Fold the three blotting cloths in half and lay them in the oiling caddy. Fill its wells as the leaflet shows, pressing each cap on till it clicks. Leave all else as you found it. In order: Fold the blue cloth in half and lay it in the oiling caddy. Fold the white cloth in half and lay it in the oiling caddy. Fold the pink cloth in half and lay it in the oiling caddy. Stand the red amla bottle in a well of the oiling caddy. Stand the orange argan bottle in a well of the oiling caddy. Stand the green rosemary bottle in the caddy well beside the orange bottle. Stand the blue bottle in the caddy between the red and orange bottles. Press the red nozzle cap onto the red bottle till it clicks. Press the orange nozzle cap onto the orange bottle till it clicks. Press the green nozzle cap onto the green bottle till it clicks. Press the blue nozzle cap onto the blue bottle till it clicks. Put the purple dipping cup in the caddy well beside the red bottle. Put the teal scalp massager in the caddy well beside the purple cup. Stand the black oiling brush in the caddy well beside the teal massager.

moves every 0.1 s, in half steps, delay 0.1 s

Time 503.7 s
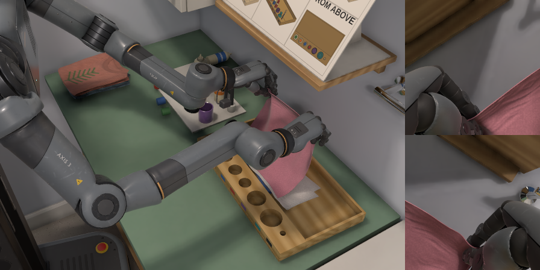C544 R566701464549577540569437536000t521551621i525560627m506537619r487548621e445681398 L543701506561578516430562464000t515460624i524451624m506450625r487453621e423674542

R511524505503500497500 L510522506
R511522505502500496500 L510520506502500496500
R511522505502500496500 L508520506
R510520506 L508522506501502498500
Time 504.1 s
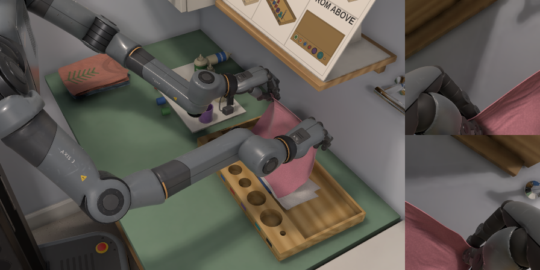C544 R569707465551576542568435535000t521551621i525560627m506537619r487548621e447681400 L546706507563575517432565465000t515460624i524451624m506450625r487453621e424674540

R508520506501502498500 L508522506501500498500
R509520504502502496500 L508520506502500496500
R509518504 L508516506
R507514503501500498500 L507514505
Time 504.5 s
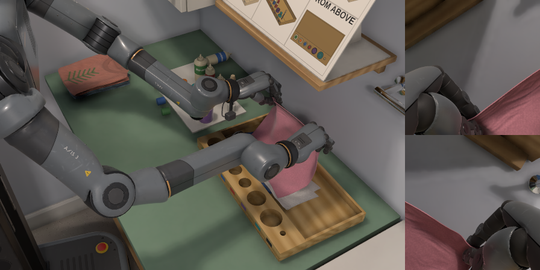C544 R571711466552574542567433534000t521551621i525560627m506537618r487548621e449680403 L548711509565574518433566466000t514460624i524451624m506450625r487453621e425673538

R504512502 L504510502
R502506501 L502506501501500498500
R502502501
L499502502
